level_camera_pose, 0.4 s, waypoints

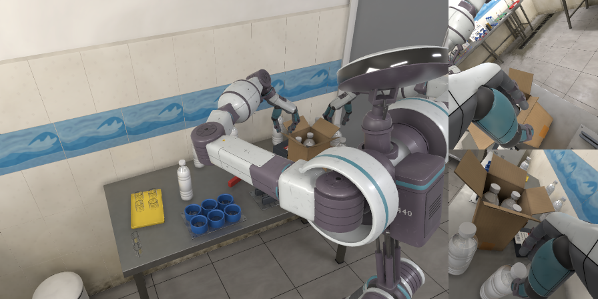R 535 907 1574, 0 100 0, -100 0 -9, 46, tips 21 25 153, 29 92 154, 6 92 154. L 230 803 1360, 1 100 0, -100 1 5, 29, tips 21 -33 153, 29 -83 155, 5 -82 155. Base. Camera 1942, -3 55 83, 100 5 0
R634727643500600500400500491046t500500500i500500500m500500500 L558701590501600500400501505029t500500500i500500500m500500500 B500500500

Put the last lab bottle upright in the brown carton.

R634732643500600500400500491035t500504500i500493500m500492500 L557701590501600500400501505028
